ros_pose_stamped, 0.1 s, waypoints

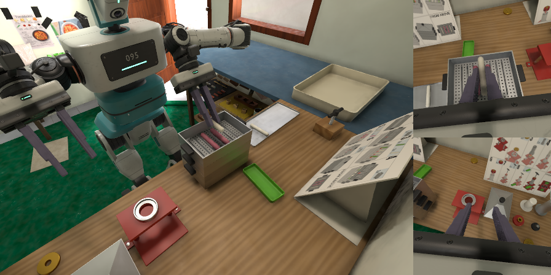R 449 -316 271, 66 7 -74, 10 -99 0, 52. L 501 46 204, 63 -6 -78, -11 -99 0, 16. Base. Camera 858 -307 600, -54 49 -68, 69 72 -3
right_pose: {position: {x: 0.4494, y: -0.3157, z: 0.2711}, orientation: {x: -0.933, y: -0.048, z: -0.357, w: 0.019}}
right_gripper: {position: 0.0517}
left_pose: {position: {x: 0.5012, y: 0.0461, z: 0.2040}, orientation: {x: 0.941, y: -0.051, z: 0.333, w: 0.016}}
left_gripper: {position: 0.0159}
base: {forward: 0.0000, left: 0.0000, turn_left: 0.000}

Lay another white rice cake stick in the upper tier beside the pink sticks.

right_pose: {position: {x: 0.4495, y: -0.3158, z: 0.2710}, orientation: {x: -0.931, y: -0.053, z: -0.360, w: 0.020}}
left_pose: {position: {x: 0.4995, y: -0.0001, z: 0.1980}, orientation: {x: 0.942, y: -0.027, z: 0.335, w: 0.009}}
left_gripper: {position: 0.0155}
